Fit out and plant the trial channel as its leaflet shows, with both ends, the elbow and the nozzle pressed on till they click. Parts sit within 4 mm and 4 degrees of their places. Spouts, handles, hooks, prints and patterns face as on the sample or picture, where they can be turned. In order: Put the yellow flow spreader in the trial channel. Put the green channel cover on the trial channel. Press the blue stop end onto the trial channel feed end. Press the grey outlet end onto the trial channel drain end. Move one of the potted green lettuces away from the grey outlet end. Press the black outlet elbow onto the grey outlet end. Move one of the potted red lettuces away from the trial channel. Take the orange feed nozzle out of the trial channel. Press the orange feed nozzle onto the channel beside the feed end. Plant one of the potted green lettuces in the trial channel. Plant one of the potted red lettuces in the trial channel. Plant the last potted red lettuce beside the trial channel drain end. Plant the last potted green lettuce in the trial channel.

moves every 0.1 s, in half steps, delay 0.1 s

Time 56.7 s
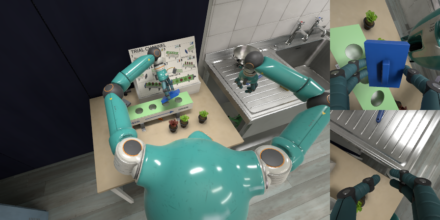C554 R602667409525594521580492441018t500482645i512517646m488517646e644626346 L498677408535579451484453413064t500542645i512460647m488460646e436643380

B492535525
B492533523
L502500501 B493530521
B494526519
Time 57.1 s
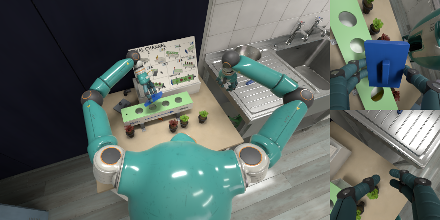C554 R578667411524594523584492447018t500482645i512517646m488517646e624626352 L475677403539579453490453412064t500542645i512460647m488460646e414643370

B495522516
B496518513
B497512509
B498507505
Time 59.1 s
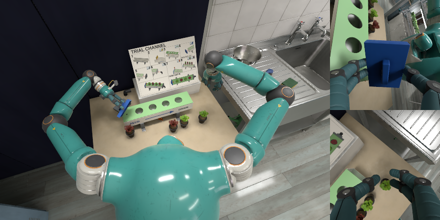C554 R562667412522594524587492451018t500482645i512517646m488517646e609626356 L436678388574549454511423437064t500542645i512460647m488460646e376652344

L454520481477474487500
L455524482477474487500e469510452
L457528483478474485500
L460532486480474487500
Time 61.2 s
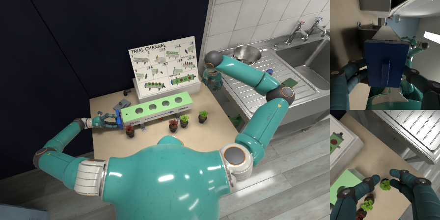C554 R562667412522594524587492451018t500482645i512517646m488517646e609626356 L421710388599501513501400500064t500542645i512460647m488460646e365674314

L521498506500498500500
L516500505
L512500504
L509500505
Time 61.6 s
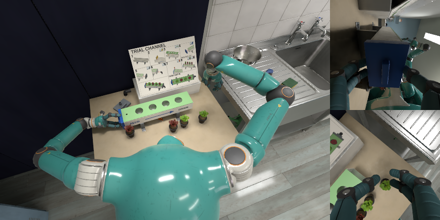C554 R562667412522594524587492451018t500482645i512517646m488517646e609626356 L425710389599502514502400500064t500542645i512460646m488460646e366674315

L506500502
hold
hold
L500500500
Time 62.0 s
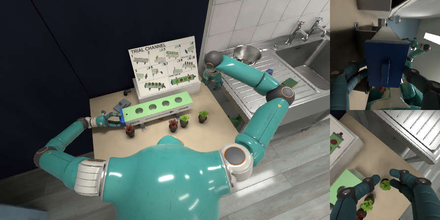C554 R561667412522594524587492451018t500482645i512517646m488517646e609626356 L427710390599502514502400500064t500542645i512460647m488460646e366674315

hold
L504498501
L509498502
L510500503
L510500503
L515500504
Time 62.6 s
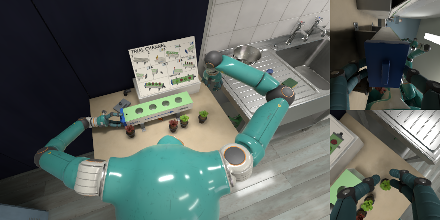C554 R561667412522594524587492451018t500482645i512517646m488517646e609626356 L428710390599502514502400500064t500542645i512460646m488460646e366675316

L516500505
L521500506
L525500507
L529500508
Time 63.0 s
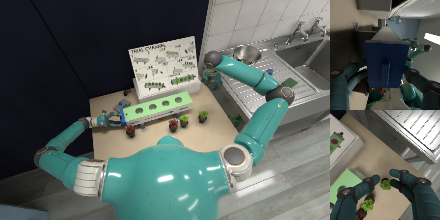C554 R561667412523594525587492451018t500482645i512517646m488517646e609626356 L428710390599502514502400500064t500542645i512460646m488460646e366675316

L531500509
L535498510
L537498512
L541498512
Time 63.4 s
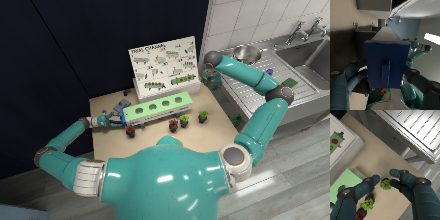C554 R561667412523594525587492451018t500482645i512517646m488517646e608626356 L428710390599502515502400500064t500542644i512461646m488461646e366675316

L506500502500500500500
L504498501
hold
hold
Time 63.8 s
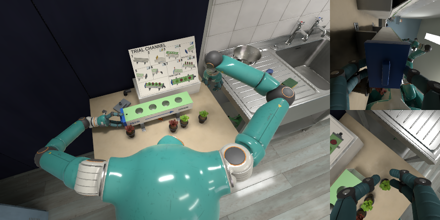C554 R562667412522594524587492451018t500482645i512517646m488517646e609626356 L428710390599503515503400500064t500542644i512461646m488461646e366675316

hold
hold
L506498502
L503498500
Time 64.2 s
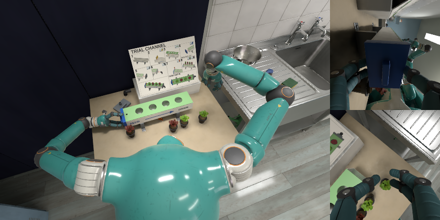C554 R561667412522594524587492451018t500482645i512517646m488517646e609626356 L428710390599502515502400500064t500542644i512461646m488461646e366675316

L500498500
L498498499
Li500537489m500538489
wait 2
R484518500503492502500t500491500i500509500m500509500 L498500499t500476496i500520497m500520497
R466536501503482505500t500483500i500517500m500518500 L496500499t500501500i500501500m500501500
R457552506502476507500t500476500i500524500m500524500 Lt500501500i500499500m500499500
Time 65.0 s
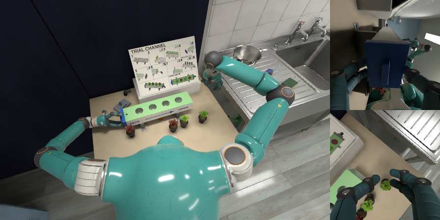C554 R560668412521594526588493453022t500480645i512519646m488518646e609627356 L428710390599502515502400500065t500542644i512461646m488461646e366675315

R453558514501474508500t500474500i500527500m500527500 Lt500502500i500498500m500498500
R459552516499478507500t500473500i500528500m500528500 Lt500503500i500497500m500497500
R470540512499484504500t500475500i500527500m500527500 L497500498t500507500i500493500m500493500
R485522506500490503500t500482499 L482500493i500492500m500492500
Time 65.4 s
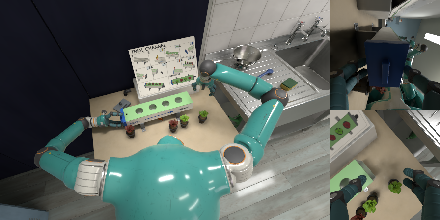C554 R551680415512595529595498469083t500449646i512549647m488549647e607633359 L427710390599502515502400500071t500546645i512457647m488457647e366675315

L466498491t500503501i500495500m500495500
R500500500 L453492504506494502500
L447484522513488503500
Rt500499500 L453476542519484502500
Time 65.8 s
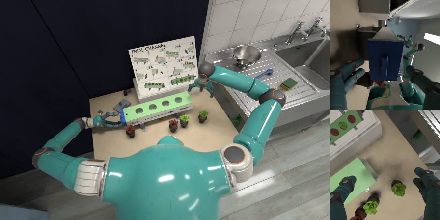C554 R549682416509595530596499474117t500432645i512567647m488567647e606635359 L421709390599502516503400498083t500551645i512451647m488451647e365674314

L466470555523482500500
L478462557524482499500
L485456547524482499500
L495456529521486499500e492486494
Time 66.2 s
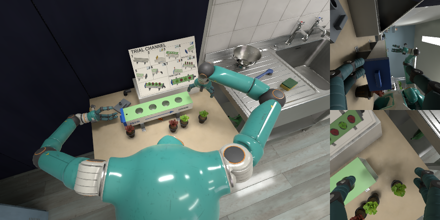C554 R549683416509595530596499474119t500431645i512567647m488567647e606635359 L413703400596499528504402483082t500551645i512451647m488451647e365674315

L501462511516490500500
L503478502508494499500
L503492500
hold
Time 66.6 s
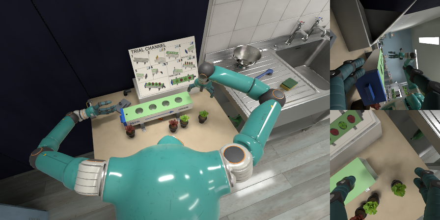C554 R549683416509595530596499474119t500431645i512567647m488567647e607635360 L412695404593495536506404472082t500551646i512451647m488451647e364671314

L500500500
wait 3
R497500500 L498500499
hold
hold
